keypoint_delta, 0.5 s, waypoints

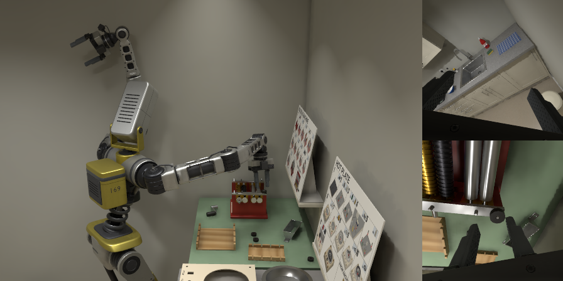R 228 780 1862, 7 97 -22, 95 1 33, 40. L -582 182 1953, -90 42 -10, 28 75 60, 110. Base. Camera 1806, 0 29 96, 100 1 0

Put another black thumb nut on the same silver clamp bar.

R475527402464504560488505491 L500500499
